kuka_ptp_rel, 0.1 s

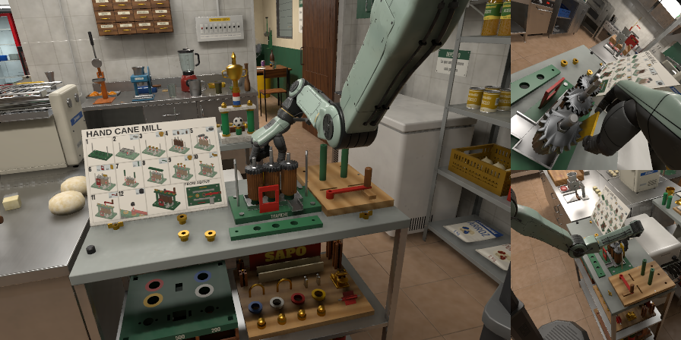R joints 31 33 65 38 -96 -88, 641 -196 88, 4 -1 -100, 48 88 1, 35, tips 19 19 148, 19 93 150, 8 54 75, -13 51 67. Torso joints 834. Camera -122 492 515, 71 -59 -39, -66 -75 -5

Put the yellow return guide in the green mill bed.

PTP_REL {A1 -0.01, A2 -0.01, A3 -0.32, A4 -0.02, A5 0.27, A6 -0.20}
GRIP(19.8)
